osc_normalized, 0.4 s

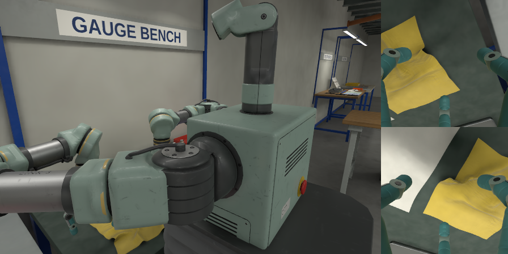R 390 -63 950, 0 0 -100, 3 100 0, 100, tips 0 -58 146, 51 29 146, -50 29 147. L 398 199 948, 0 0 -100, 4 100 0, 101, tips 0 58 146, 51 -29 146, -51 -29 146. Base. Camera -167 452 1372, 62 -74 -26, -77 -64 0

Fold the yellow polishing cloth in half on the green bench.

[0.031, 0.032, -0.141, -0.037, -0.002, 0.000, -0.42, 0.000, 0.000, 0.000, 0.000, 0.000, 0.000, 0.000, 0.000, 0.000, 0.035, -0.073, -0.130, 0.041, -0.006, 0.002, -0.42, 0.000, 0.000, 0.000, 0.000, 0.000, 0.000, 0.000, 0.000, 0.000, 0.000, 0.000, 0.000]
